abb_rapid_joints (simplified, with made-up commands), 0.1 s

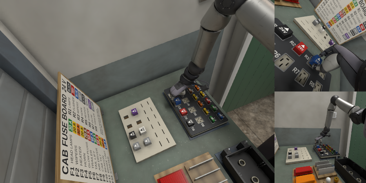R joints 149 44 -47 120 -70 32 13, 322 -415 67, 0 1 -100, 100 -2 0, 14, tips 12 20 104, 13 56 105, 5 37 55, -8 36 48. Torso joints 825. Base. Camera 548 -10 737, -7 -64 -77, -93 33 -19
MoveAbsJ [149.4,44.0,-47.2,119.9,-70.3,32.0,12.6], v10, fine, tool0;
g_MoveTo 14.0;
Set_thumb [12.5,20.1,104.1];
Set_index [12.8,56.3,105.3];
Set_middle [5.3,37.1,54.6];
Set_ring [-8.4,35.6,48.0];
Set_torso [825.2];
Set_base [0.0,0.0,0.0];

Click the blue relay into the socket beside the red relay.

MoveAbsJ [148.1,45.1,-46.3,119.3,-69.1,32.2,11.3], v60, fine, tool0;
g_MoveTo 0.1;
Set_thumb [12.8,27.4,102.5];
Set_index [13.8,48.6,103.4];
Set_middle [5.2,37.1,54.5];
